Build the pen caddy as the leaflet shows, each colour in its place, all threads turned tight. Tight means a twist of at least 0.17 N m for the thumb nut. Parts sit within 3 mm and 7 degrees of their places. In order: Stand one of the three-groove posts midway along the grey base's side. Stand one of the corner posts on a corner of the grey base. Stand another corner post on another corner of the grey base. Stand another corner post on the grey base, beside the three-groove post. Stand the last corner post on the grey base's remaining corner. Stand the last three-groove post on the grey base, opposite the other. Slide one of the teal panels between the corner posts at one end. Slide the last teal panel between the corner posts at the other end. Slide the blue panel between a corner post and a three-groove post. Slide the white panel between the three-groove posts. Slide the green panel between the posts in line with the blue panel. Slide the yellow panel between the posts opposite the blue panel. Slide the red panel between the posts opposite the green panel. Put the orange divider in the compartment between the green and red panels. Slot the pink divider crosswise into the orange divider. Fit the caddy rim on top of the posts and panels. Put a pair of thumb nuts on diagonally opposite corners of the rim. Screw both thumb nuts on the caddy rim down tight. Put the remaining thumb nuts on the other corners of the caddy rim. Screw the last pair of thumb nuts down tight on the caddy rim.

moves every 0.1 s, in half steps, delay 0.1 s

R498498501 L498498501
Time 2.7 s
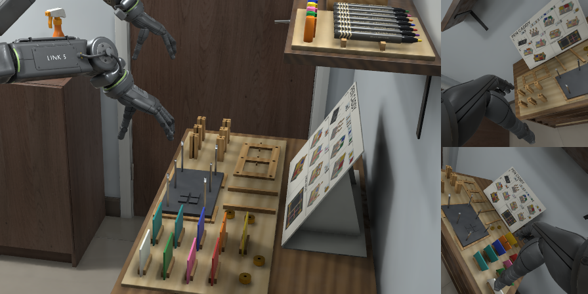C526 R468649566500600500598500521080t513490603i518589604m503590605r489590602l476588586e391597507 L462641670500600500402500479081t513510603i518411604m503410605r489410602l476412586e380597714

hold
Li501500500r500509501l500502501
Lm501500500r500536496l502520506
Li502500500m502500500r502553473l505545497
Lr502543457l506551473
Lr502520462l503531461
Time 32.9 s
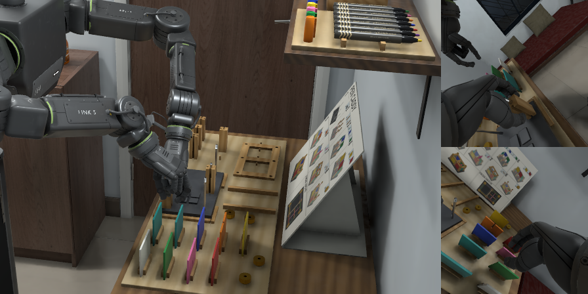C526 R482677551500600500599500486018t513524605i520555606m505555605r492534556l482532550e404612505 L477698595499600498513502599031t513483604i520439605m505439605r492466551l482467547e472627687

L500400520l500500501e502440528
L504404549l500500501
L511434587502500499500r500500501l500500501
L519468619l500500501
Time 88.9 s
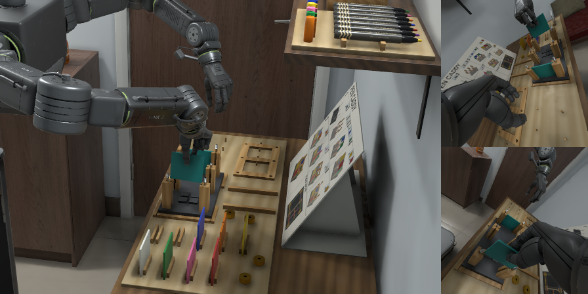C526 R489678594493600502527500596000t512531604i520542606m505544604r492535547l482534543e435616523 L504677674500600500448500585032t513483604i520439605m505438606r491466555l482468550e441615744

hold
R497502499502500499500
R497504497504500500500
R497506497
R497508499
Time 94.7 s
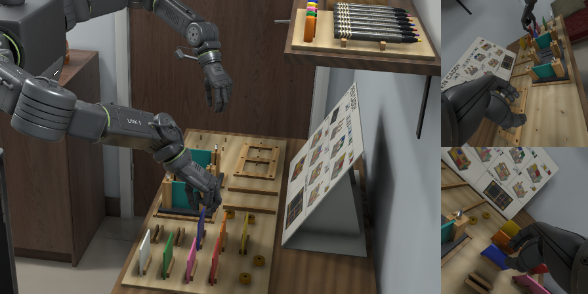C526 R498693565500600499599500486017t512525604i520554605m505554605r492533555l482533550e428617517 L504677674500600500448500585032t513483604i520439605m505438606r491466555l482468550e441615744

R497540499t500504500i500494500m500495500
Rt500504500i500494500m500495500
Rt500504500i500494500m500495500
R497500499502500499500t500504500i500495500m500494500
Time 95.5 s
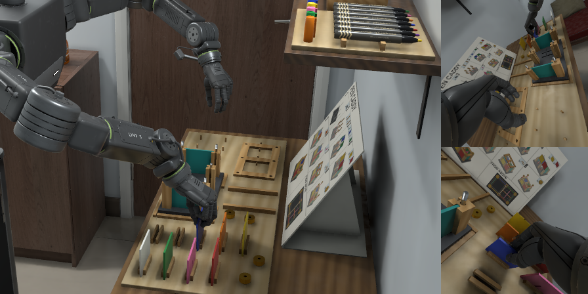C526 R498701564500600500599500486001t512531605i520544606m505545605r492533555l482533550e429621518 L504677674500600500448500585032t513483604i520439605m505438606r491466555l482468550e441615744

R498456501t501511497i499497498l501500498
R498420501t501510497i499498498m500498499r500500498l501500498e490454493 Le502500499
R497386499t501509497i499498498r500500498e482438489
R499368513t502509497r500500498l500500498e487432495
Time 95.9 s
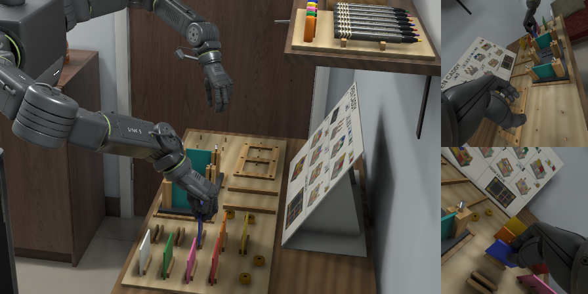C526 R498695565500600500599500486000t512531604i519543606m505545604r492533552l483533547e428619517 L504677674500600500448500585032t513483604i520439605m505438606r491466555l482468550e441615744

R500370539i500499499r500500498l500500498e501436508
R504396577i500499499r499500498e533446533
R509434612499500498500e561460558
R514468637i500499499r500501498l500501499
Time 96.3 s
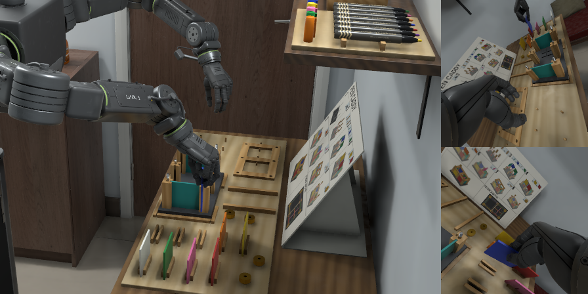C526 R499675570500600501599500486000t511531604i519543606m505545604r492533550l483533545e428608517 L504677673500600500448500585032t513483604i520439605m505438606r491466555l482468550e441615744

R515488649i500499499r500501499
R512496653499500498500i500499499r500501499l500501499e589496609
R510498653500500496500i500499499r500501499l500501499e582498619
R510498653e574490629
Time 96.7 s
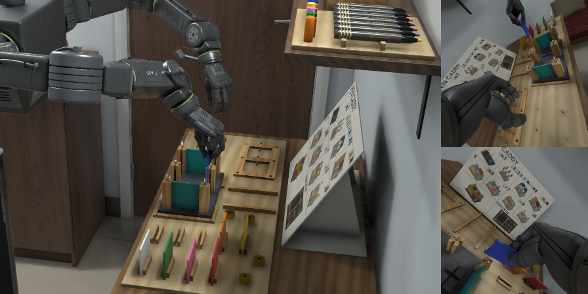C526 R502671593501600500599499486000t512531604i520542606m505545604r492534548l482534544e442605532 L504677674500600500448500585032t513483604i520439605m505438606r491466555l482468550e441615744

R511498651e563486634
R509502632501500497500e548492621
R507508602i500499499r499501500e533500597
R504512566501500497500
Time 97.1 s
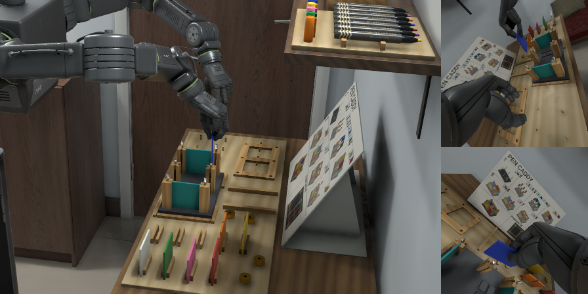C526 R504671617502600499599497486000t512531604i520542606m505545605r492535548l482535543e453603553 L504677674500600500448500585032t513483604i520439605m505438606r491466555l482468550e441615744

hold
hold
hold
hold
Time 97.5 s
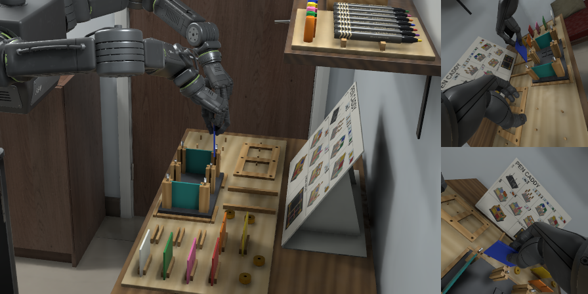C526 R505673626503600499599497486000t512531604i520542606m505545605r491535548l482535543e455604561 L504677674500600500448500585032t513483604i520439605m505438606r491466555l482468550e441615744

hold
R499504498502514504500
R499510498505528506500e505500526
R499520494511528506500e505500520
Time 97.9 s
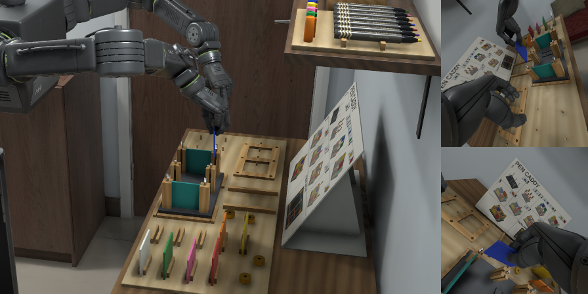C526 R505673626503600500599497484000t512531604i520542606m505545605r491535548l482535543e455604562 L504677674500600500448500585032t513483604i520439605m505438606r491466555l482468550e441615744

R499526492515522504500e502504504
R499520492513512501500
R498512495
hold
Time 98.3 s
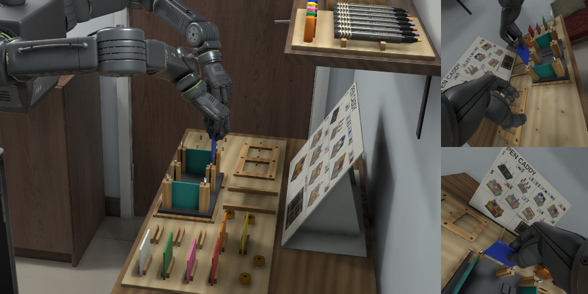C526 R505677625500600506596501471000t512531604i520542606m505545605r491535548l482535543e456605563 L504677674500600500448500585032t513483604i520439605m505438606r491466555l482468550e441615744

hold
Rt503509497i499499498m500498499
hold
hold
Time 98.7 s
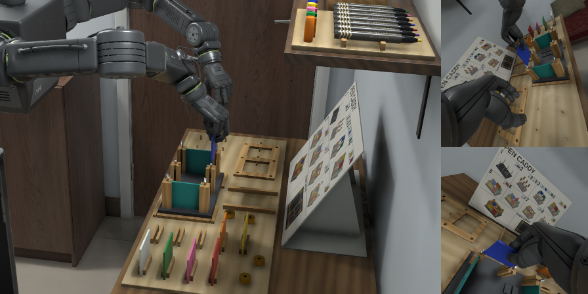C526 R505678625501600508595501470000t512532604i520543606m505545605r491535548l482535543e456605563 L504677674500600500448500585032t513483604i520439605m505438606r491466555l482468550e441615744

R497502497
R497504497t502507498i499495499m500497499
R497508497
R498508496
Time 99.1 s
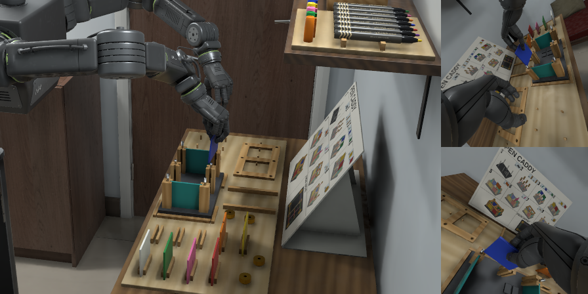C526 R505678625501600508596502470000t513533604i520545605m505546605r491535548l482535543e456605563 L504677674500600500448500585032t513483604i520439605m505438606r491466555l482468550e441615744

R498506495
R498504495498500501500
R497506499492500501500
R497506503490500502500
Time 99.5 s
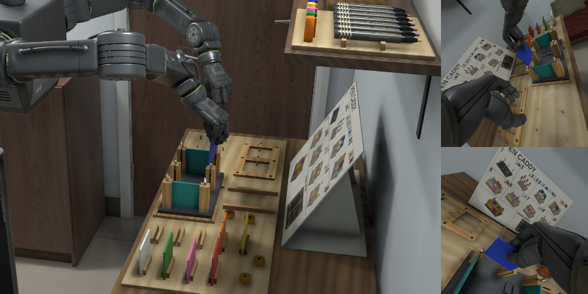C526 R505679625501600508596502470000t513532604i520545606m505546605r491535548l482535543e456606562 L504677674500600500448500585032t513483604i520439605m505438606r491466555l482468550e441615744

R498508505490500502500
R497508503492500501500
hold
hold
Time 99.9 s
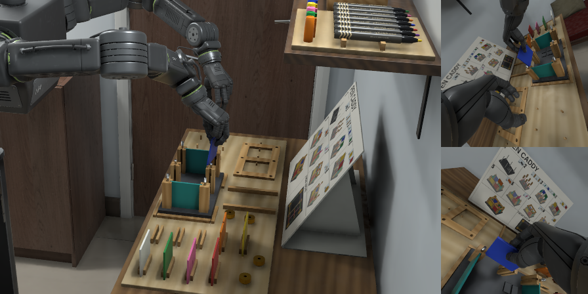C526 R505680626499600502596501470000t513532604i520545606m505546605r491535548l482535543e456606566 L504677674500600500448500585032t513483604i520439605m505438606r491466555l482468550e441615744

hold
R497498497t500507498i499495498
hold
hold
